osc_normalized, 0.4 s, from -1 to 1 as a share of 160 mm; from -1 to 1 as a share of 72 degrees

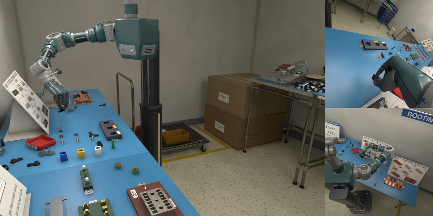R 470 -87 1008, 0 0 -100, -31 95 0, 2, tips 15 34 124, 16 58 126, 7 44 66, -10 41 59, -21 41 53. Base. Camera 1040 1084 1389, -72 -62 -30, -66 75 1

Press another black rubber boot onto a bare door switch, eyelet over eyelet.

[-0.394, -0.536, 0.076, 0.001, -0.002, -0.104, 0.99, 0.000, 0.000, 0.000, 0.000, 0.000, 0.000, 0.000, 0.000, 0.000, 0.000, 0.000, 0.000, 0.000, 0.000, 0.000, 0.000, 0.000, 0.000]
